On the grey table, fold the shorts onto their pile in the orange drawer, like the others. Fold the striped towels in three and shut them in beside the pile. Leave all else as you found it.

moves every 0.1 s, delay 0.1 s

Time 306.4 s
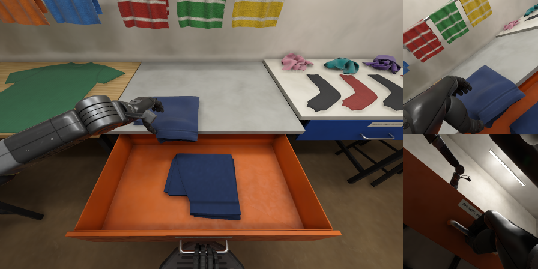C549 R498653260501532595500405532000t516543623i523552625m504547623r487552622l473560609e571633209 L459595350515595527484530406074t515498624i521408625m504409625r487408621l473407608e380571275 E500540

R499497499i498501500m500502500r500502500l500502500
R500498499500500500500t500499500i499502500m500503500r500502500l500503500
Rt500499500i499503500m500503500r500503500l500503500
Rt500496500i499506500m500508501r500507500l500505500
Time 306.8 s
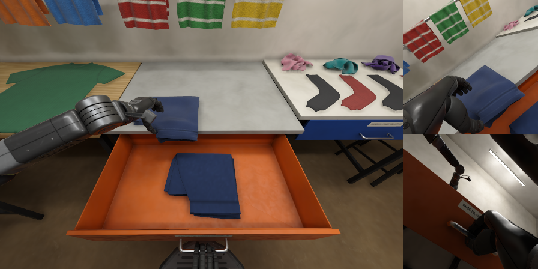C549 R498653261500532595500405532000t515539624i521553625m504550623r487554622l473562609e571633211 L459595351515595527484530406074t515498624i521408625m504409625r487408621l473407608e380571276 E500540

Rt500487500i500512500m500514501r500512500l500509500
R501499500t500481500i501516500m500517501r500516500l500514500
Rt500480500i501518500m500518501r500517500l500515500
Rt500482500i500518500m500519501r501512500l500518500
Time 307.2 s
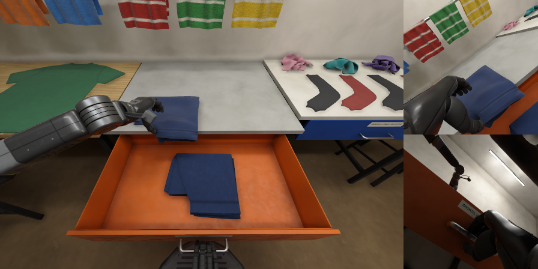C549 R498652260500532595500405532027t515525624i521568625m504566624r487569622l473575609e571633211 L459595351515595527484530406074t515498624i521408625m504409625r487408621l473407608e380571276 E500540

Rt500488500i500513500m500515500r500513500
Ri500509500m500509500l500505499
Ri500507500l499501500
Ri500507500r500502500l500498500
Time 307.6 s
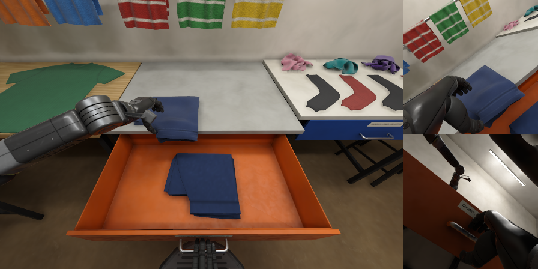C549 R498652260500532595500405532057t515510624i521581625m504583625r487584622l473588610e571633211 L459595351515595527484530406074t515498624i521408625m504409625r487408621l473407608e380571276 E500540

Ri500507500l500498500
Rl500499500e500502509
Re499504519
Re498504525
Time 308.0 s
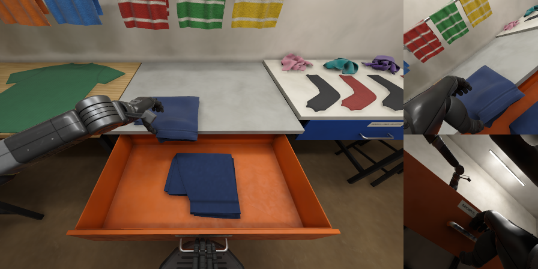C549 R498652260500532595500405532060t515509624i521585625m504584625r487585622l473586610e571633212 L459595351515595527484530406074t515498624i521408625m504409625r487408621l473407608e380571276 E500540

Re497503526
R501499499e497502519
R503499491i501503501e501500502
R506499484i501500500
